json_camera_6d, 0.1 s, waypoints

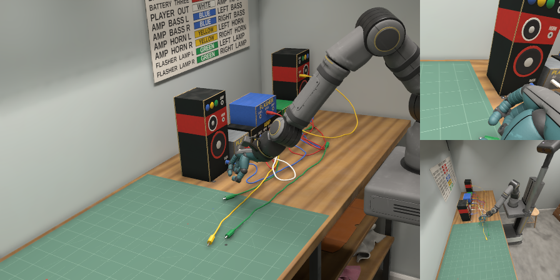R 56 105 1352, -48 86 16, -26 -31 91, 11, tips 14 23 90, 15 56 92, 5 36 62. Base. Camera 664, -7 -93 -35
{"arm": {"position": [0.056, 0.105, 1.352], "rotation": [-0.840, -0.395, -0.372, -0.257, -0.314, 0.914], "gripper": 0.011, "thumb": [0.014, 0.023, 0.090], "index": [0.015, 0.056, 0.092], "middle": [0.005, 0.036, 0.062]}, "base": [0.000, 0.000, 0.000]}

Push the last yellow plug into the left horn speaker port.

{"arm": {"position": [0.047, 0.129, 1.305], "rotation": [-0.778, -0.327, -0.536, -0.460, -0.285, 0.841], "gripper": 0.011, "thumb": [0.013, 0.024, 0.090], "index": [0.014, 0.056, 0.092], "middle": [0.005, 0.037, 0.062]}, "base": [0.000, 0.001, 0.000]}
